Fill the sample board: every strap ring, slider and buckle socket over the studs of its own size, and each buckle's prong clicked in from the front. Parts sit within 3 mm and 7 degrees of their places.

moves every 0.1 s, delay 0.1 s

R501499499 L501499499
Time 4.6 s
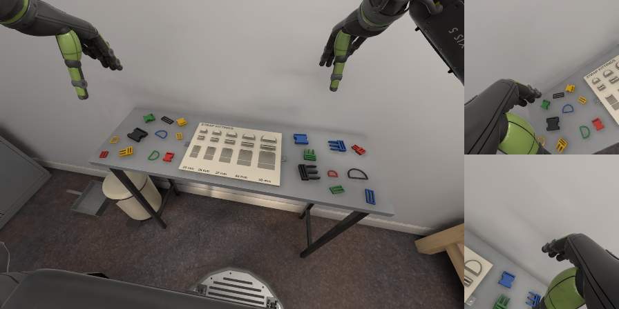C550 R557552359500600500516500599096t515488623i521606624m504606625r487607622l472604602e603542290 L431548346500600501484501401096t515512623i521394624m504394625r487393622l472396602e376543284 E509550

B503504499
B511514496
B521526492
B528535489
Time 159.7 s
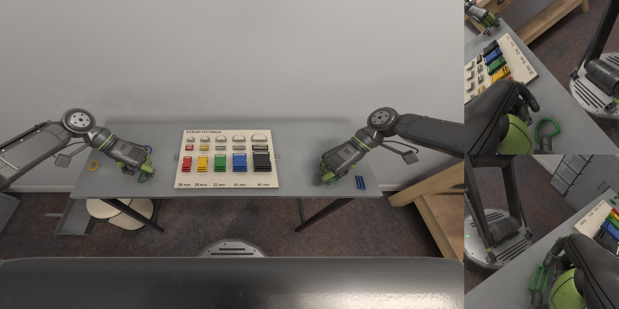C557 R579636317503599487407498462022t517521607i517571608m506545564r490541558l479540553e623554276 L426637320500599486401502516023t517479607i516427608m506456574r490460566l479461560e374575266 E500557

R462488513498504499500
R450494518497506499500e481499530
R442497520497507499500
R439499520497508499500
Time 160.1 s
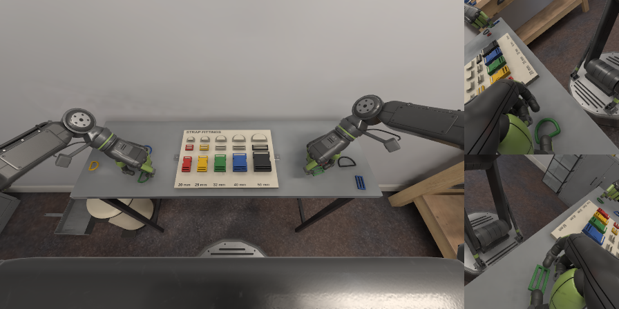C557 R564632322503599484405498468022t517521607i517571608m506545564r490541558l478541552e618554284 L426637320500599486401502516023t517479607i516427608m506456574r490460566l479461560e374575266 E500557

R439499521498508499500
R439499521498508499500e462502535
R439499521498508500500e459501533
R438499522498508500500
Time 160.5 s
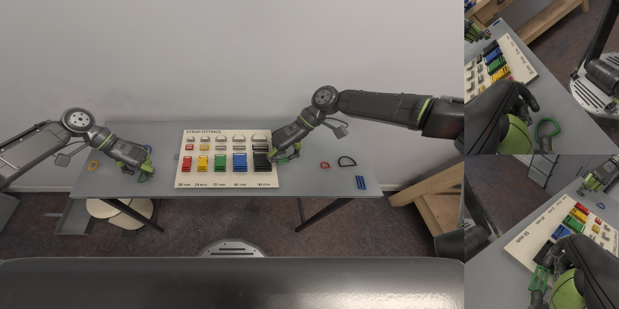C557 R537632332503598479402499479022t517521607i517571608m506545564r490541558l478541552e604555299 L426637320500599486401502516023t517479607i516427608m506456574r490460566l479461560e374575266 E500557

R438500521497508500500
R440500521498508500500e449508524
R441501521498508500500e448507519 L501499499
R449504518498507500500e452510513
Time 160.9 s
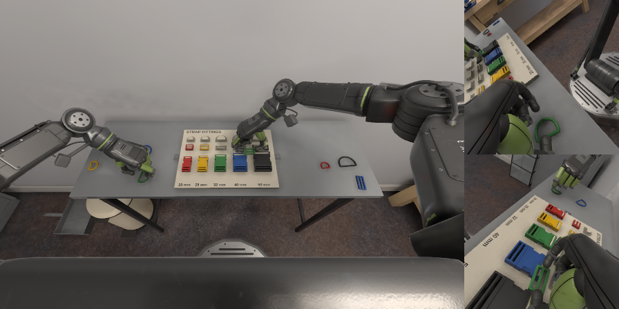C557 R507632342501596473400499492022t517521607i517571608m506545564r490541558l478541552e578559313 L426637320500599486401502516023t517479607i516427608m506456574r490460566l479461560e374575266 E500557

R457506514499506500500e458512508
R471504511500504500500e467508505
R484503506500502500500
R494501502
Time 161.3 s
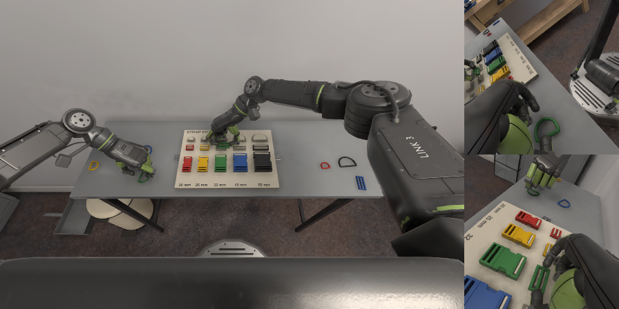C557 R490634348499596471400499500022t517521607i517571608m506545564r490541558l478541552e564563316 L426638319500599486401502516023t517479607i516427608m506456574r490460566l479461560e375575266 E500557

hold
R502499500501501501500
hold
R501499499
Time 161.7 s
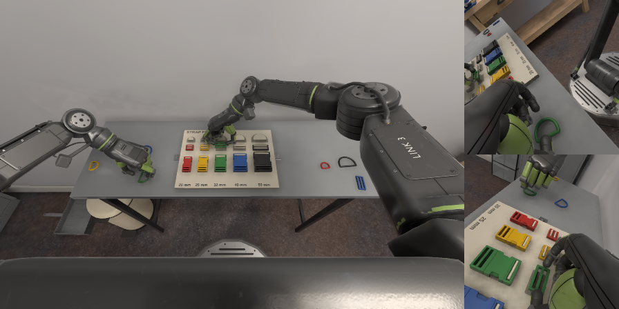C557 R489635349498596471400499501022t517521607i517571608m506545564r490541558l478541552e563563316 L426637319500599486401502516023t517479607i516427608m506456574r490460566l479461560e374575266 E500557

hold
hold
R502499499 L502498499
R503498499 L503498499
hold
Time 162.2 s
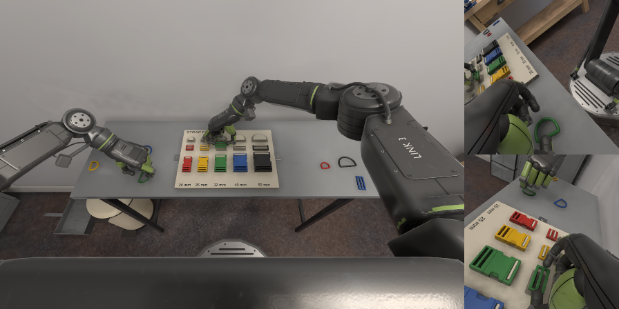C557 R489635349498596471400498501022t517521607i517571608m506545564r490541558l478541552e564563316 L426637319500599486401502516023t517479607i516427608m506456574r490460566l479461560e375575266 E500557

hold
R501499499
hold
R500500499499499500500
R500500499496499500500
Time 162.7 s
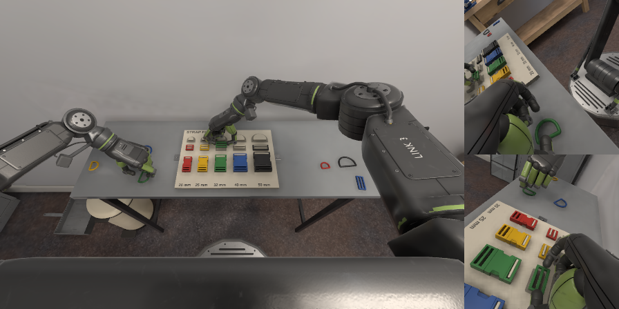C557 R490635349498596471400498501022t517521607i517571608m506545564r490541558l478541552e563563316 L427637319500599486401502516023t517479607i516427608m506456574r490460566l479461560e375575266 E500557

R500501499495499500500
R500501498495499500500e490512498
R500502498
R501502499499500500500
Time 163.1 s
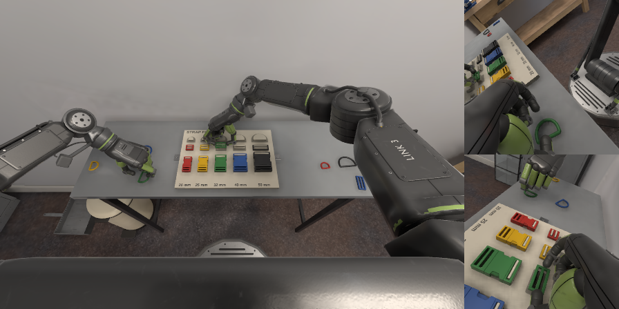C557 R489635348499593464400498499022t517521607i517571608m506545564r490541558l478541552e560567315 L427637319500599486401502516023t517479607i516427608m506456574r490460566l479461560e375575266 E500557

R501502499
R501503499
R501503499t500504498i500496499r500501500
R500503499
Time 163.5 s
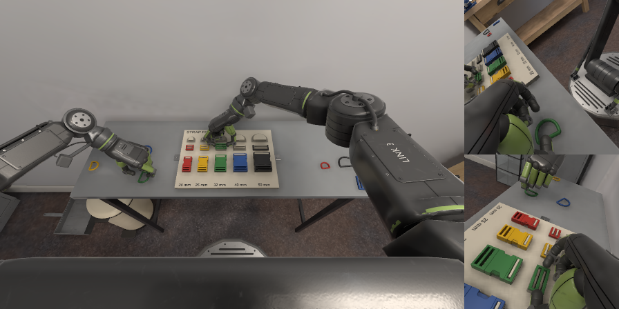C557 R489637349499593464400498499022t517521607i517571608m506545564r490541558l478541552e559568315 L427637319500599486401502516023t517479607i516427608m506456574r490460566l479461560e375575266 E500557

R500502499
hold
hold
R501500499 L500502500
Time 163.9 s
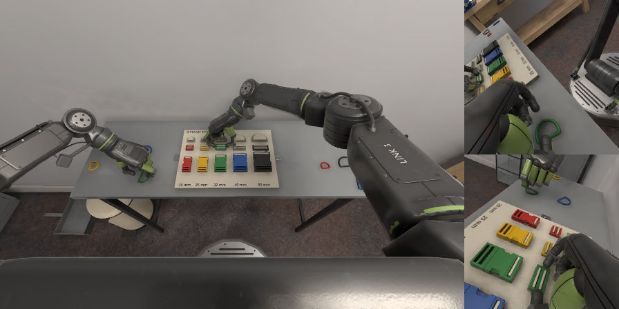C557 R489638349499593464400498499022t517521607i517571608m506545564r490542558l478541552e559569315 L427637319500599486401502516023t517479607i516427608m506456574r490460566l479461560e374575266 E500557

R501501499t500503499i500497499 L500505500500499500500
R501501499t500501500i500499500 L500510499
R501501499t500499500i500501500 L500513499
Rt499496500i500503500 L501511500
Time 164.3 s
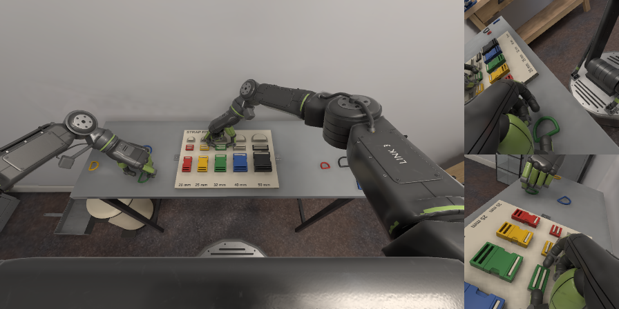C557 R489638349499593464400498499022t518521607i517571608m506545564r490542558l478541552e558569315 L426640320501599486401503515023t517479607i516427608m506456574r490460566l479461560e375576266 E500557

R501500498i500504500 L501507500500500500500t501495500i501505500
R501497498 L501503499
R503493499 Lt500495500i501505500
R505488498500499500500t500499500 Li501505500
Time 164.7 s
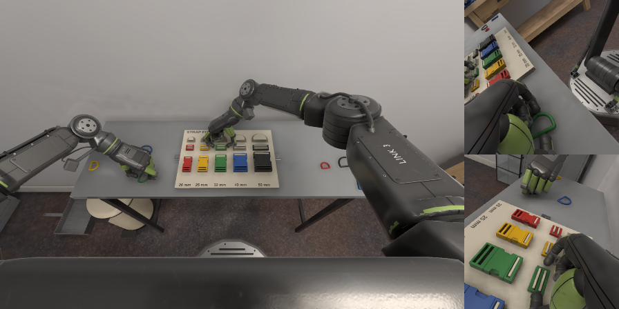C557 R489638349499593464400499499027t517518607i517575609m506545564r490542558l478541552e558569315 L426643320500599486401502515019t517478606i517431608m506456574r490460566l479461560e376578267 E500557

R508484497500497500500t499496502i499505501m500499504r500500502l500499502 Li501505500
R518486494501493501500t499497502m500500506r500500504l500500503 Lt499501500i500501499
R531492490502490501500m500500506r500499504l500498505 Lt499498500i500503498m500500498r500500498l500500498
R545496486502485500500m500500506l500500503e529493497 Lm500500497r500500497l501500497
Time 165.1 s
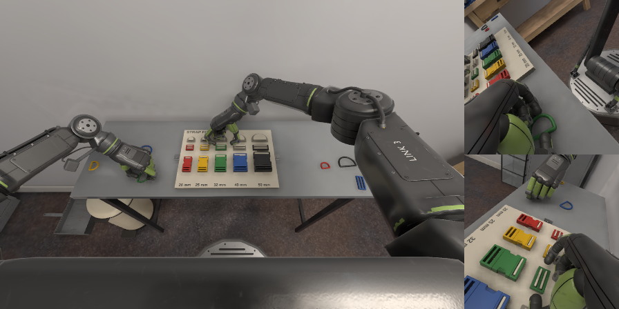C557 R495633347501594465400498492032t516514609i516579609m506544569r490542560l478541555e567566315 L426643320500599486401502515017t517477606i518433608m506456574r490460566l479461560e376578267 E500557

R555498483503481501500m500499504r500500502e532492496 Lt500497500i501504499m500500497
R559499481503479501500m500499503r500500502l501500502e535493492 Li501505499m500500497r500500497l501499497
R562499480503478501500r500500502e535495490 L502500498m500500497r500500497
R563499481502478501500r500500502e534495487 L502500498500496499500m500500497l500500498
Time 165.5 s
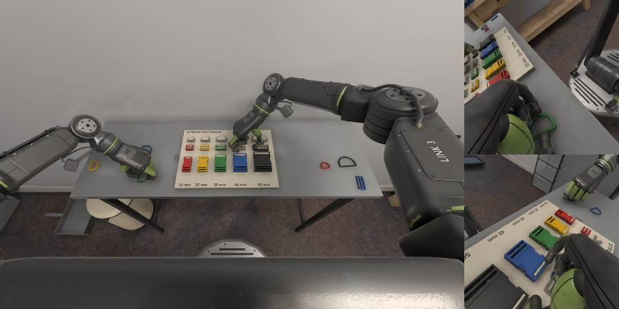C557 R518633340509595472407499464032t516514609i516580609m506543574r490541563l478540558e583562311 L426643320500599486401502515016t518475606i518433608m506456570r490460562l479460556e376577267 E500557

R564499481502478502500r500500502e533494486 L501500498500489500500m500500497r500499497l500500498
R563499480502478502500l500499501e533493483 L500500498500480500500
R563499480502478502500r500499501e530493484 L500500498500470500500m500500497l500499498
R563499480502477502500e529493482 L500500498500461500500
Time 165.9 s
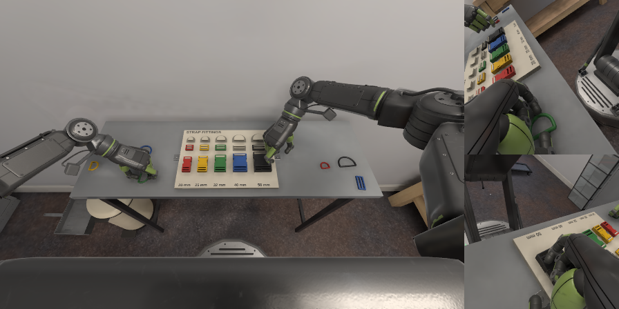C557 R542633333514597479421498439032t516514609i516580609m506543574r490541565l479540559e594560306 L426643320503599487400502499015t518475606i518433608m506456567r490459559l479460554e373576263 E500557

R561499481502478502500e528494480 L500500498500456500500m500499498r500499499l500499499
R552499484502482502500e523495482 L500501498500460500500
R544500487501485502500e517496486 L500501499500466499500
R538500489500486501500 L500501499500470500500
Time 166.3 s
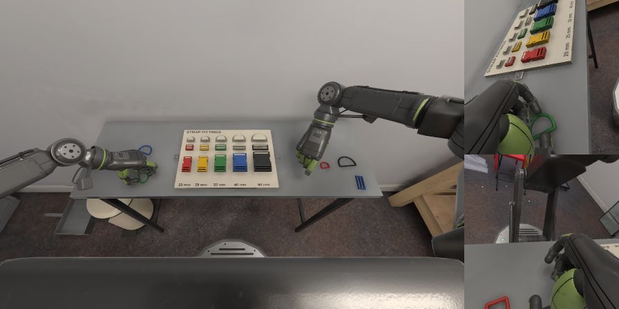C557 R570633325516598488446499416032t516514609i516580609m506543574r490540566l478539560e608556296 L426643321510599491421502439016t518475606i518433608m506455564r490458558l478459552e367565251 E500557

R539501488500486501500 L500501498500473500500
R542501487501486502500 L501501498501475500500
R544501486501485502500 L501501497500476500500
R543503486501485502500e515495482 L502500498500480499500e500506492
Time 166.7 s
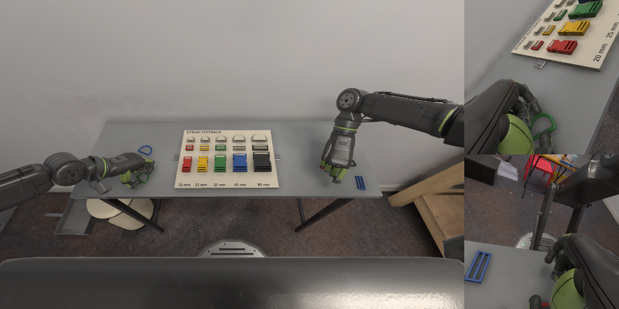C557 R585633320515598492462498407032t516514609i516580609m506543574r490540566l478539560e614556290 L426643321513599495447502415016t517475606i518433608m506455564r490458558l478459552e366561248 E500557

R542505487501485502500 L501499499501486500500
R533504490500489501500 L500495499501492500500
R521503493500493500500 L500490499
R510502497500496500500 L505484502500498500500
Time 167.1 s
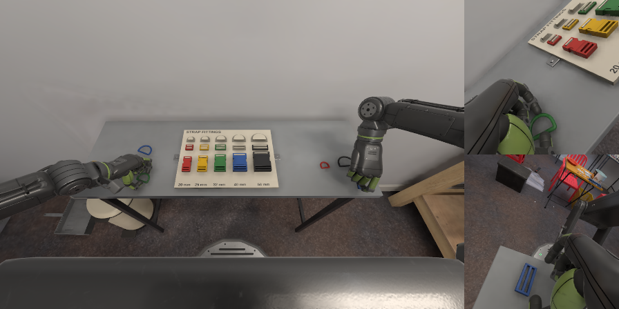C557 R603635315513599496482498402032t516514609i516580609m506543574r490540566l478539560e620554282 L427642321514599498467503406016t518475607i518433608m506455564r490458558l478459552e366562246 E500557

R503500498 L511479506
L523481513500497500500
L536487520499495500500
L548494527499494499500
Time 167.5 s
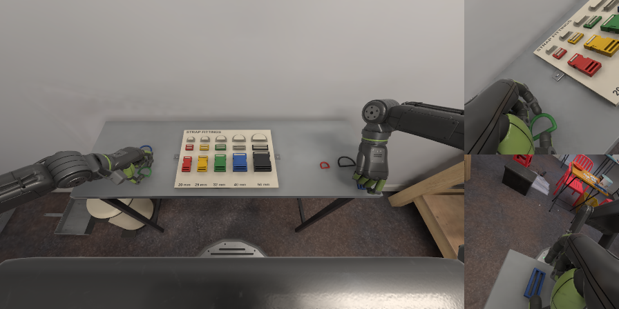C557 R605636315513599496486498401032t516514609i516580609m506543574r490540566l478539560e620554281 L434634325514599498471503404016t518475607i518433608m506455564r490458558l478459552e368571251 E500557

L556497534500492499500
L560499536500491500500e549558551
L561498536500492500500
L561499536500492499500
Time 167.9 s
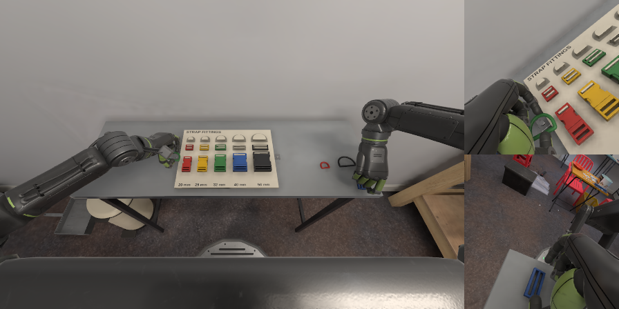C557 R605636315514599496486498401032t516514609i516580609m506543574r490540566l478539560e620554281 L459633339516599499483502401016t518475607i518433608m506455564r490458558l478459552e389596271 E500557

L560501535500491499500
L554504531501492500500
L545506526501494500500
L532506519501495499500
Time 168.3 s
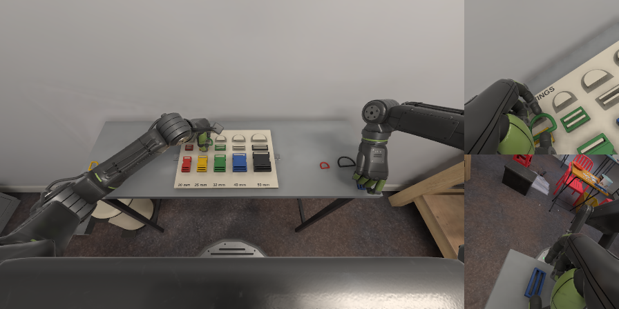C557 R605636314513599496485498401032t516514609i516580609m506543574r490540566l478539560e620554281 L483635354517599500495501400016t518475607i518433608m506455564r490458558l478459552e414604287 E500557

L519504512501497499500
L508502505
hold
hold
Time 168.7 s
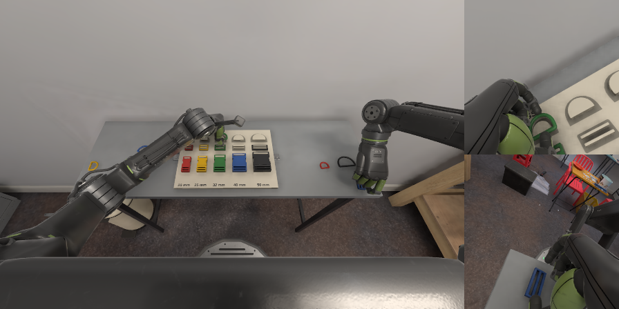C557 R605636314513599496485498401032t516514609i516580609m506543574r490540566l478539560e620554281 L491636359518598501498501400016t518475607i518433608m506455564r490458558l478459552e420605290 E500557

hold
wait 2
R498499499 L498500499500499500500
L497500499e498497502
hold
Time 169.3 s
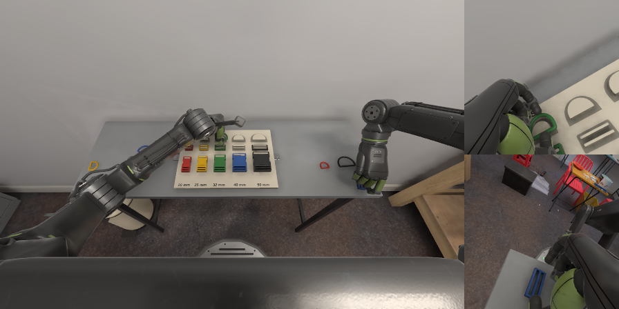C557 R605636314513599496485498401032t516514609i516580609m506543574r490540566l478539560e620554281 L491637358518598501499501400016t518475607i518433608m506455564r490458558l478459552e419605290 E500557

hold
hold
L498499500499501499500
L497499500499501498500
